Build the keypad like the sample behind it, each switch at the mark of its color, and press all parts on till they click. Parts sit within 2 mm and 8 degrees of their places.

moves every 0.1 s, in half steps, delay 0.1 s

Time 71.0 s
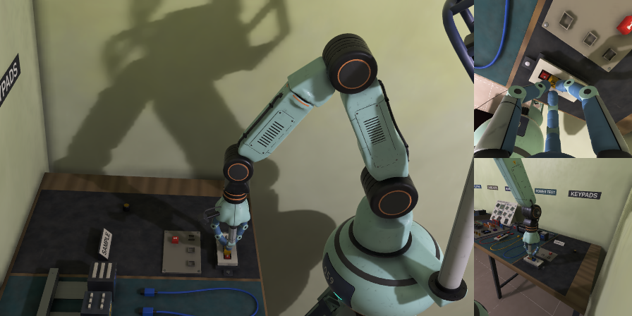C533 R522747521501600500491500600005t500490647i510506647m492505647e573614520

R499502498t500506499i495497499m505497499
R500506500t500505500i495497500m504498500
R500510500t500504500
R500512500t500505498i495497497m506496497
R500514500t500506497i494496496m507496496
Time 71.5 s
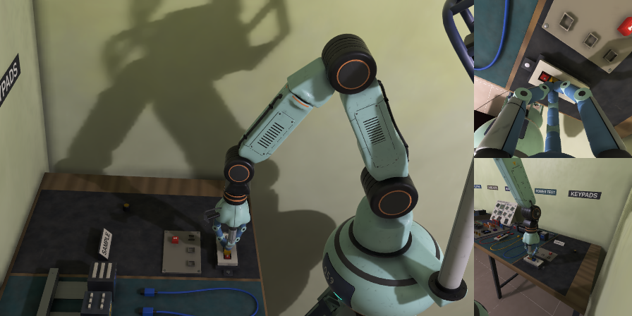C533 R522749521500600500491500600000t500493648i507504647m494503647e572615520

R502520499
R500524500i494497497m507496497
R500528500t500512494i487493493m513492493
R502532499t500525484i472485478m528484478
R501534497t500535472i461479460m539478459
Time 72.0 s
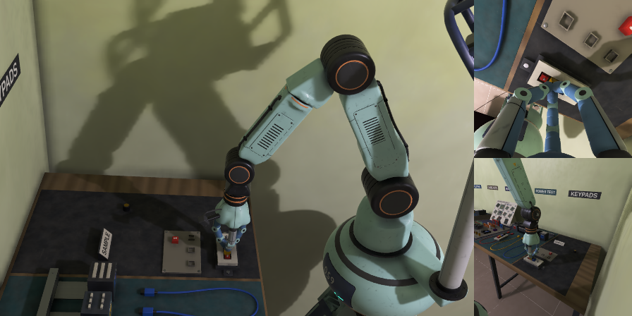C533 R522750521499600500491500600000t500493647i506502646m495502646e571615520

R499534498t500535471i461479459m539478458
Rt500531476i465480466m535480465
Rt500528481i469482473m532481472
Rt500524484i472484478m528484477
Rt500520488i477487483m524486483
R500530500t500517491i481490488m519489488
R500512500t500512494i486492493m514492493
R498490501t500510495i489494495m511493495
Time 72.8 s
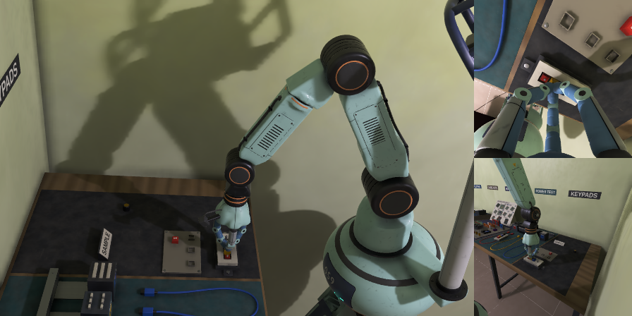C533 R522750521499600500491500600000t500493647i506503646m495503646e572615520

R483472505t500505496i494497496m506496496
R464458512t500495498i504503498m496502498
R436470519500502500500t500487499i511507500m488507500
R414492527t500487500i512508501m487508501
R400508531500502500500m490506501
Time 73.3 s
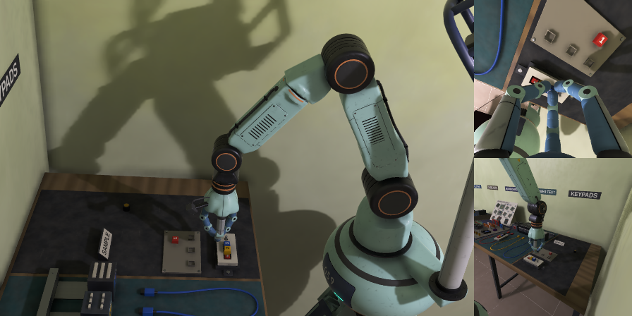C533 R507743526500600499492501600022t500480647i516509647m484509647e568617522

R396516532500504500500
R411524526
R431528522501502502500
R455524513501502502500
R476518506
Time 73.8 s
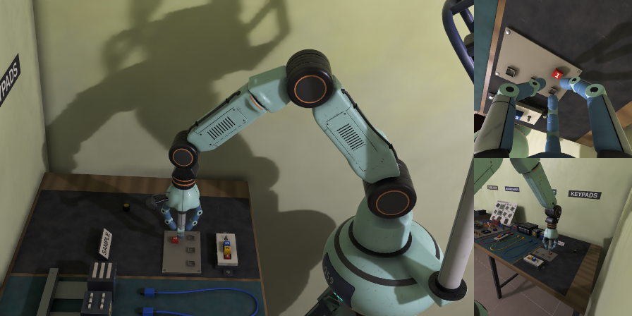C533 R487750532501600500495501600028t500478647i519511647m481511647e553629525

R493512503
R498506501
R500504500
hold
hold
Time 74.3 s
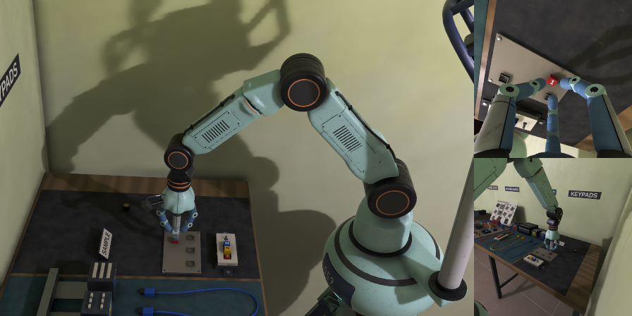C533 R487751532500600500495500600028t500478647i519511647m481511647e551630525

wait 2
R502512499
R501522497
R501522497
R500518500
R500516500
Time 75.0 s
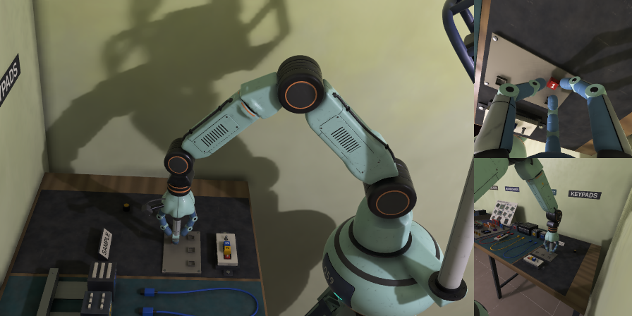C533 R487755532500600500495500600028t500478647i519511647m481511647e549632525

R500512500
R500506500
R500504500
hold
Rt500505500i495497500m504498500
hold
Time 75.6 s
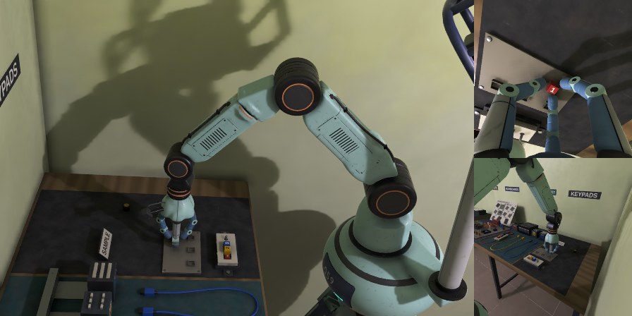C533 R487757532500600500495500600027t500478647i519511647m481511647e548633525

Rt500505500m504498500
Rt500505500i495497500m504498500
Rt500501499i499499499m501500499
Rt500502498i497498498m503498498
R502504499
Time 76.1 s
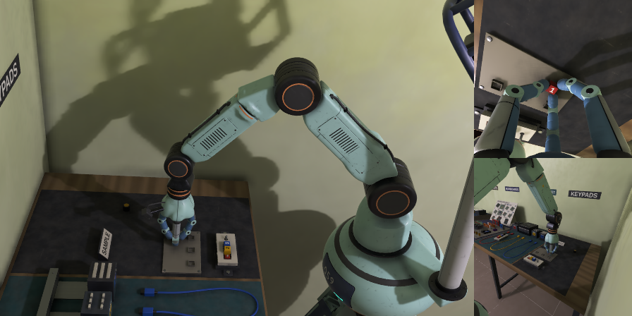C533 R487757532500600500495500600019t500483646i515508647m484509646e548633525

Rt500502499
Ri497499499
hold
hold
R500478500
R504456498
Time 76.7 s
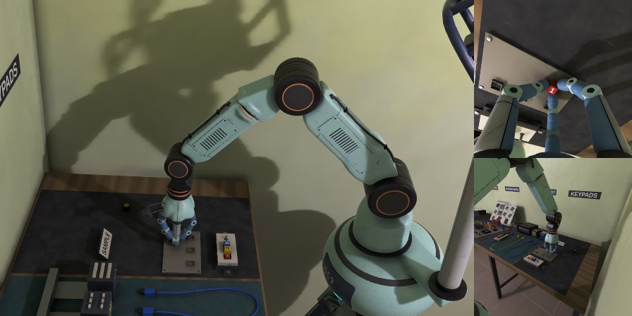C533 R487757531500600500495500600018t500483646i515508646m485509646e549632525

R518450492
R539454485
R565472474500498500500
R589490463
R602500458502498499500
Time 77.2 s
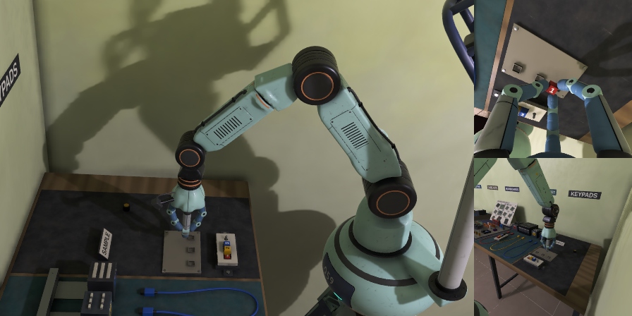C533 R498746527500600500494500600018t500483646i515508646m485508646e562621522

R603500457
R589500463499498498500
R567502473
R542506481
R520510491
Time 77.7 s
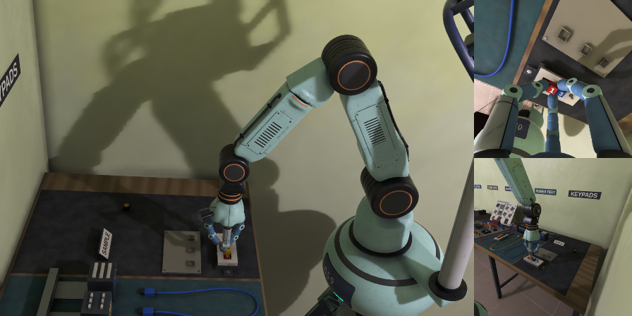C533 R521746517500600500493500600018t500483646i515508646m485508646e574614519

R507510497
R502508499
R500506500
hold
hold
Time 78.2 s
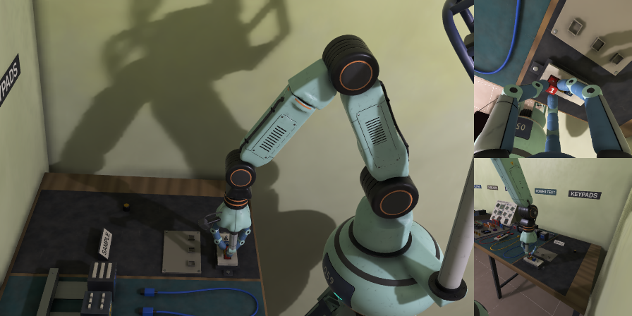C533 R523749516500600500492500600018t500483646i515508646m485508646e573615518

hold
hold
R498504501500496500500
R498506501i497498499m503500499
R498508501501496502500
R500510500
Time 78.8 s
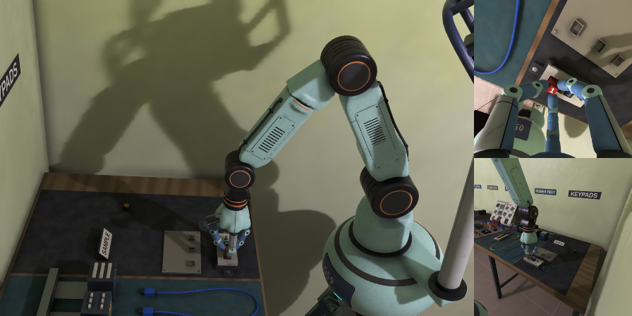C533 R523750517500600500490500599018t500483646i515508647m485509646e572615518

R500510500500500500500
R500508500
R500506500
R500504500
R500504500
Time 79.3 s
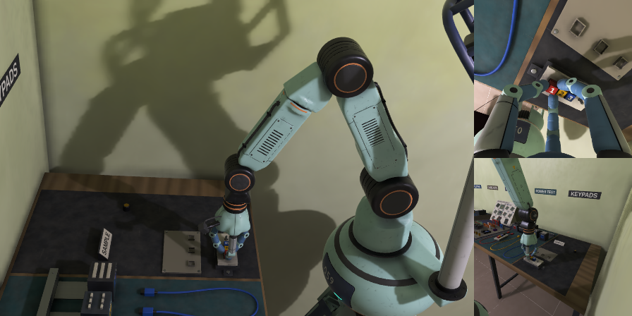C533 R523752517500600500490500599018t500484646i515508647m485509646e570616518

Rt500501500i497499499m502499500
Ri499500500m501500500
Rt500499500i501501500m499501500
Rt500497500i503502500m497502500
Rt500497500
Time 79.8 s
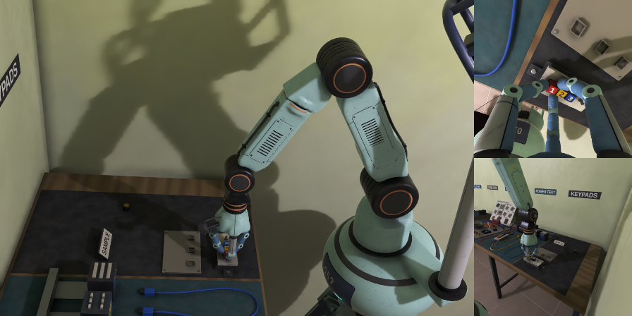C533 R523752517500600500490500599022t500481646i517509647m483510646e570616518

Rt500497500i503502500
hold
hold
Rt500499500
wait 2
R500492500
R500484500t500505500i495497500m504497500
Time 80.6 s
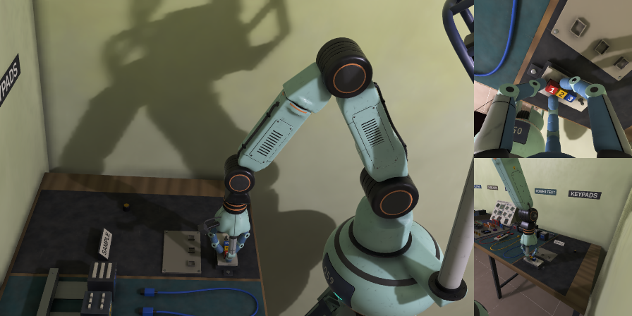C533 R523751517500600500490500599027t500479647i519511647m482511647e570616518

R500482500
R500482500t500505500i495497500m504497500
R501488497t500505500i495497500m505497500
R501494497t500505500i495497500m505497500
R501496497t500505500i495497500m505497500
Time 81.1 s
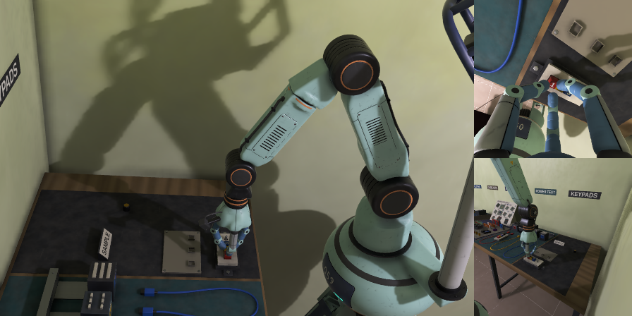C533 R523748516500600500490500600010t500488647i511506647m489506647e573614518

Rt500505500i494497500m505497500
R500502500t500505500i494497500m505497500
R500506500t500505500i494497499m505497499
R500508500t500502500i497499499m502499499
R500512500t500504498i493496496m506496497
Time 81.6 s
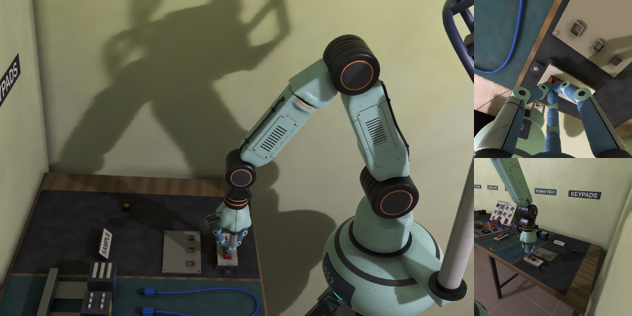C533 R523749516500600500490500599000t500492647i507504648m493504647e573614518

R500516500t500505498m507496497
R502518499
R502524499
R502530499499500498500
R501532497
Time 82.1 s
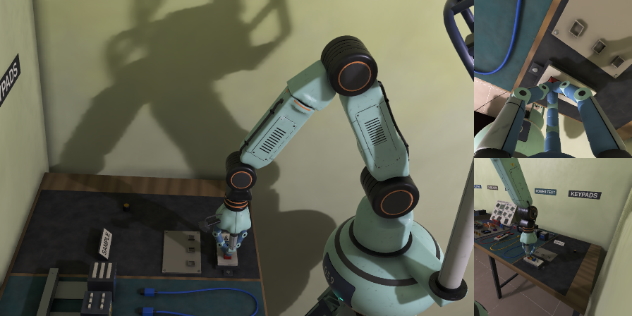C533 R523750516499600500490500599000t500492647i506503646m493503646e572615518

R501534497t500510494i486493493m513494493
Rt500523485i471484478m528485478
R501534497t500532475i462479462m537480463
Rt500528480i466481469m533482470
Rt500524484i471483476m529484476
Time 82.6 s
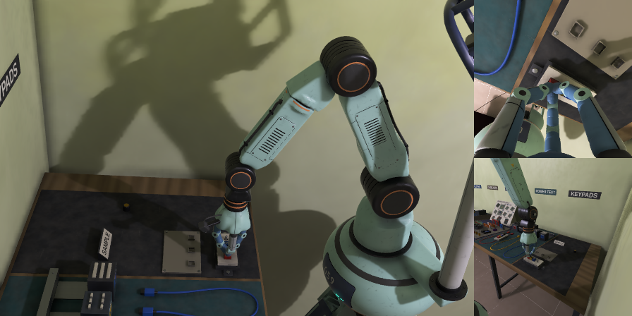C533 R522750516499600500490500599000t500494646i505502645m495502645e571615518

Rt500520487i475486481m524486481
Rt500516490i479488486m520489486
R504530498t500512493i484491491m515492491
R504514498t500508496i489494495m510495495
R502492499t500506498i493496498m507497498
R490472507500498504500t500503498i496498498m504499498
R475456518499496513500t500494499i505503499m496504499
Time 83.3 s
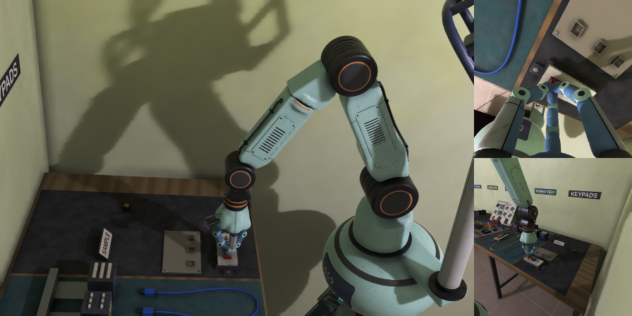C533 R521747517498600500489500599000t500492647i506503647m493503647e574614519

R455464531499494522500t500487500i512508500m489508500
R433480542501492526500t500487500i513508500m488508501
R416492552503490527500
R408496558507490525500
R404496560508490523500m498501500
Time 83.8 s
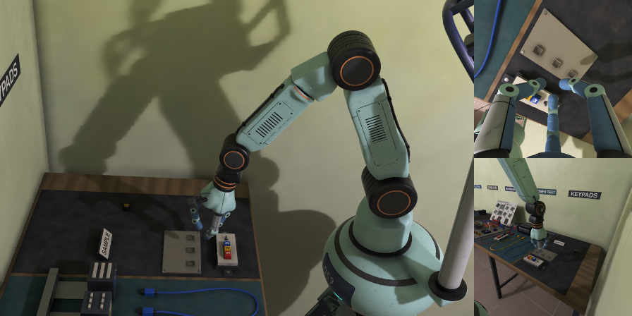C533 R502742529476597501482495598028t500478647i519511646m481511647e573614523

R402496561509490520500
R400498561510490513500
R402500561508490503500
R398502562507488495500
R398504560506488489500
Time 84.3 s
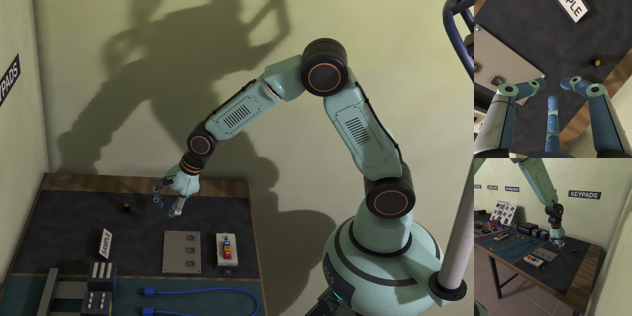C533 R472741548471596504471487595029t500477647i519511646m481511647e558624530

R401504559504490483500
R408506554501490478500
R422518547498492475500
R437532536498494475500
R458532523497496477500
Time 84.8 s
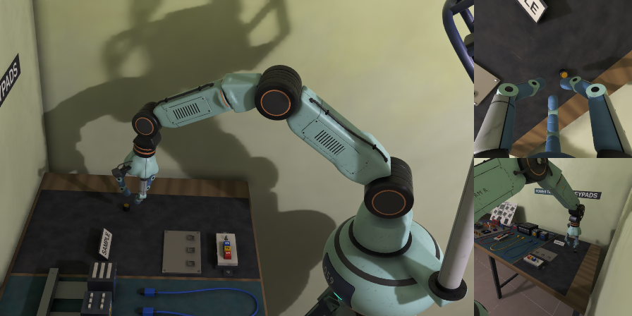C533 R453745560491600502462495592029t500477647i519511646m481511647e537650539

R475524513496498482500
R489512505498498490500
R496506502
R500502500
R500502500
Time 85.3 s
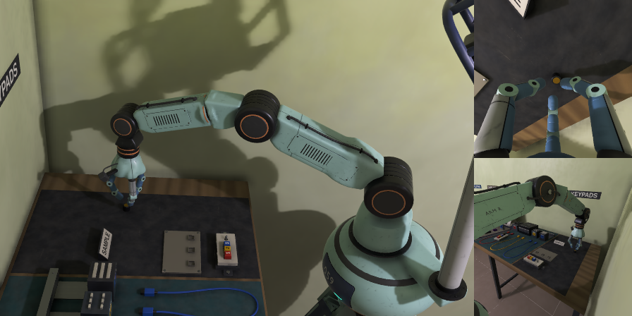C533 R450749561500600500461500592029t500477647i519511646m481511647e531663542

hold
hold
hold
R495518502
R491532504500498500500
R493532503
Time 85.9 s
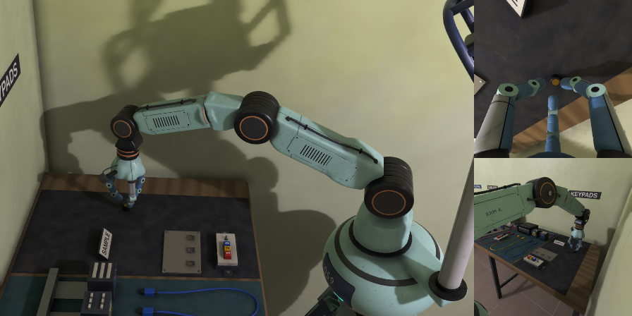C533 R449753562500600500460500592029t500477647i519511646m481511647e530666542

R498522501
R500516500
R500512500
R500510500
R500506500
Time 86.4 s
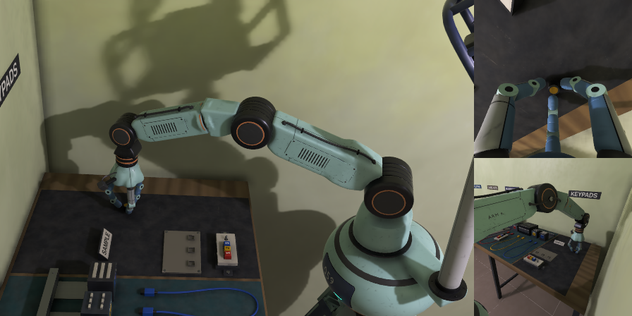C533 R448758562500600500460500592029t500477647i519511646m481511647e529669542

hold
Rt500505500i496498500m505497500
hold
Rt500505500i496498500m505497500
Rt500505500i496498500m505497500
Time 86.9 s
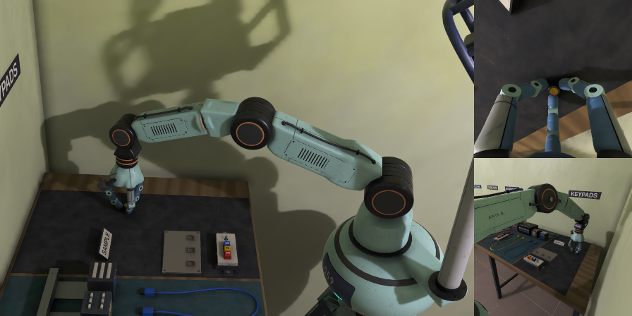C533 R448758562500600500460500592020t500482647i516509646m485509647e529669542

Rt500505500i496498500m505497500
Rt500501500i500499500m502499499
Rt500503498i496497498m505497497
Ri495497497
hold
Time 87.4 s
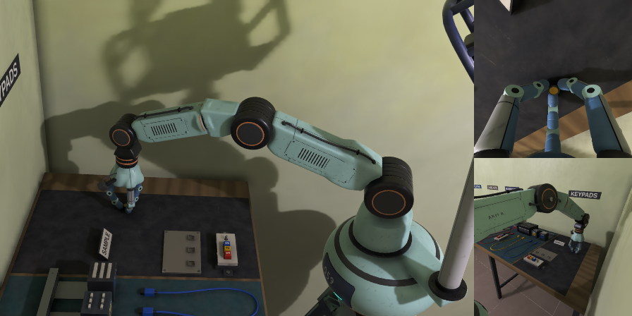C533 R448758562500600500460500592016t500484647i515508647m487508647e529669542

Ri495498498
hold
hold
R500492500
R502482499501498502500
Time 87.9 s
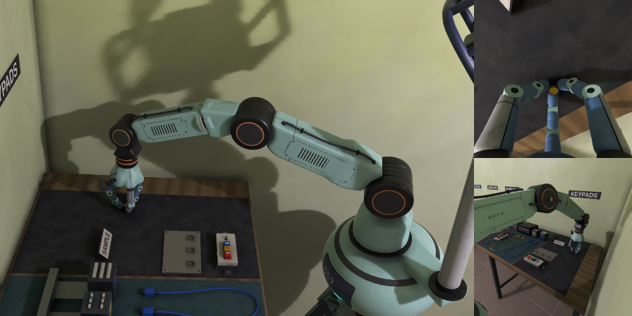C533 R448757562500600500460500592016t500484646i515508647m487507647e529669542

R515468495501496508500
R532458488503492516500
R556452478505486522500
R576454469509480525500
R593464463509476526500
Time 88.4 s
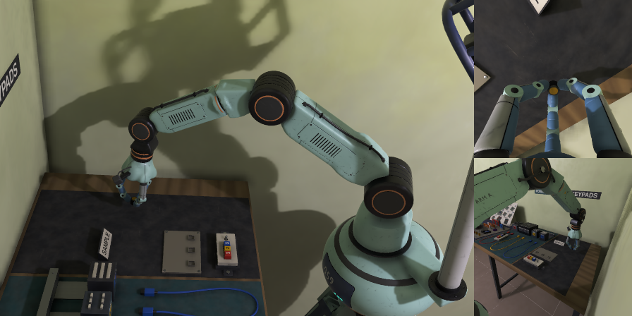C533 R459746557484599503451489586016t500484646i515509647m487507647e542641537

R603476461510474524500
R605488460511474519500
R605496460510474513500
R603500461509474505500
R599502463508474499500
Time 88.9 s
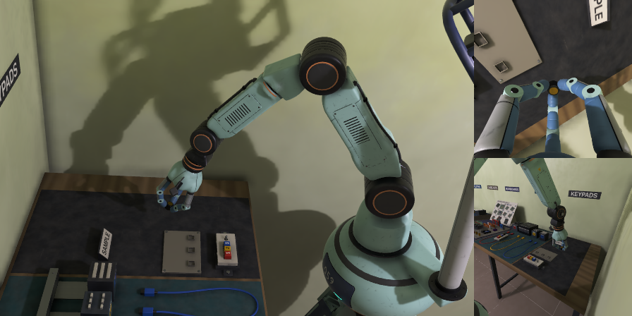C533 R489742546465594506433471568016t500484646i515509647m487507647e565619529

R599504461507474490500
R599506461504474483500
R595506463502474475500
R587508464501476471500
R569508472498480470500
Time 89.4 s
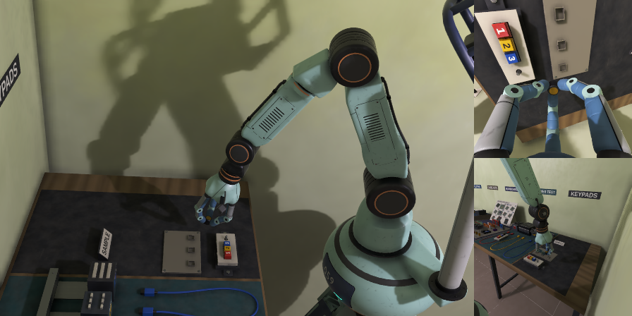C533 R513743536479598503416480551016t500484646i515509647m487507647e577612525

R550508480497484469500
R529512487499490472500
R515516494499496478500
R505514498499498487500
R502508499
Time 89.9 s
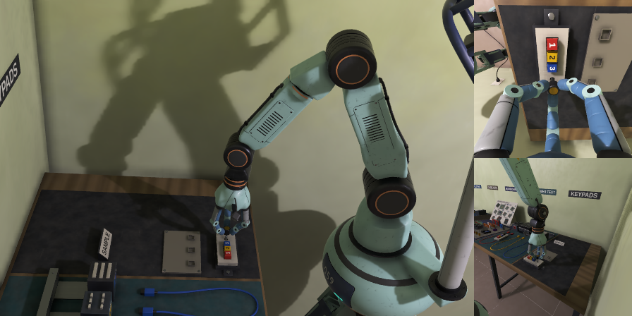C533 R522747533500600500410500543016t500484646i515509647m487507647e573614524

R500504500
hold
hold
hold
hold
R500504504498500501500
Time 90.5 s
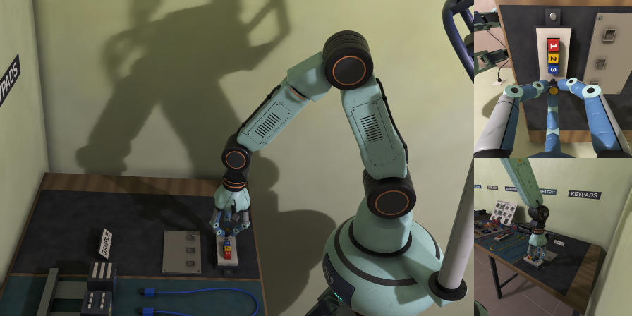C533 R522747533500600500410500543016t500484646i515509647m487507647e572614524

R499506507499500503500
R499506507499502503500
R499506503
R500506500
R500506500
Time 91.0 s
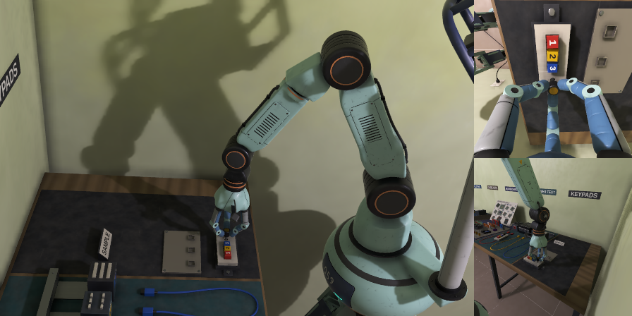C533 R521749534499600499410499544016t500484646i515509647m487507647e571615525

R500506500
R502508499
R502510499
R500510500
R499510498
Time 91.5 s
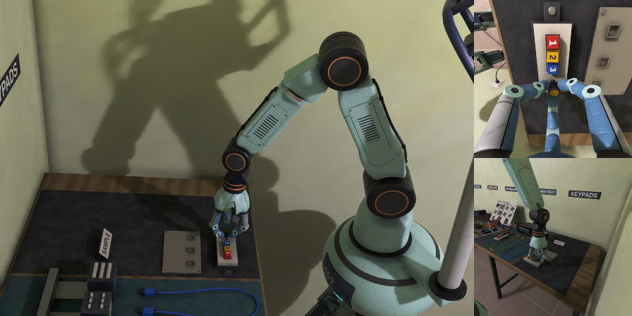C533 R521750534498600499410499544015t500485646i514509646m487507647e570615525

Rt500501500i497498499m503499499
Ri499499500m501500500
Rt500499500i501500500m499501500
Rt500497500i503501500m498502500
Rt500497500i503501500
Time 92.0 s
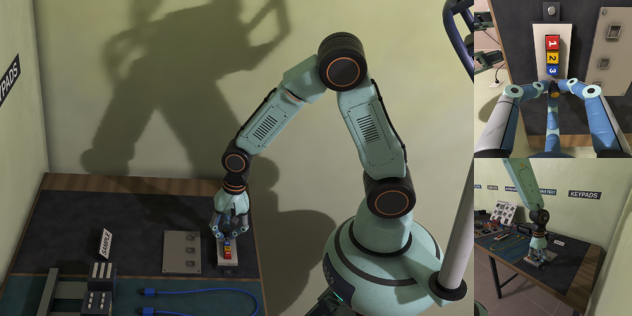C533 R521751534499600499410499544019t500483646i516510646m485509647e570616525

hold
Rt500497500i502501500m496502500
Rt500497500
Rt500497501
hold
